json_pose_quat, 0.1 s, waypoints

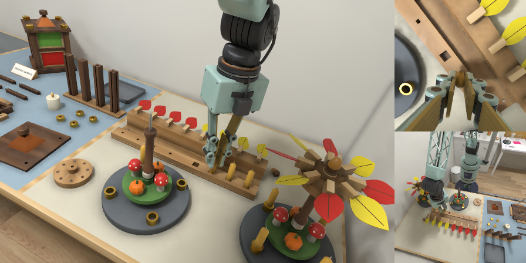R 815 -121 72, 0 0 -100, 71 -71 0, 15. Camera 303 -232 512, 77 26 -58, 42 -90 15
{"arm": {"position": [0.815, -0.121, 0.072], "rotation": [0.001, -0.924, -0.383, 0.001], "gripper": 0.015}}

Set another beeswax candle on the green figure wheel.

{"arm": {"position": [0.815, -0.121, 0.102], "rotation": [-0.004, -0.923, -0.385, 0.005], "gripper": 0.009}}
